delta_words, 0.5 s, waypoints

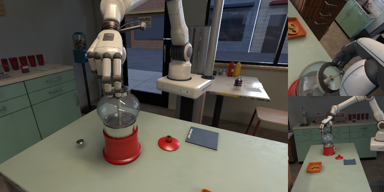R -97 176 513, -1 100 -3, -1 -3 -100, 83, tips 21 14 177, 34 119 178, 9 118 178, -14 60 80, -31 60 72. Base. Camera 450, 0 38 93, 100 1 0

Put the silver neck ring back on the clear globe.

R down 1 tipaway 0 open 21t500488500i500511500m500512500r500498505l501497503 B500500500
